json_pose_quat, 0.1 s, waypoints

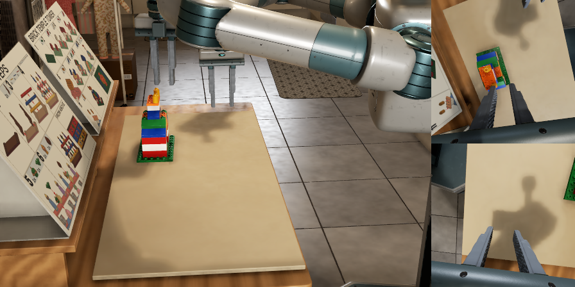R 534 -243 83, 0 0 -100, 98 19 0, 43. L 652 -21 222, 1 -1 -100, -100 -3 -1, 27. Base. Camera 289 1445 711, 14 -90 -41, -99 -15 -2
{"right": {"position": [0.534, -0.243, 0.083], "rotation": [0.002, -0.638, -0.770, 0.001], "gripper": 0.043}, "left": {"position": [0.652, -0.021, 0.222], "rotation": [0.000, -0.717, 0.697, -0.005], "gripper": 0.027}, "base": [0.000, 0.000, 0.000]}

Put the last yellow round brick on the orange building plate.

{"right": {"rotation": [0.003, -0.638, -0.770, 0.000]}, "left": {"position": [0.610, 0.032, 0.225], "rotation": [0.000, -0.720, 0.694, 0.002]}, "base": [0.000, 0.001, -0.001]}
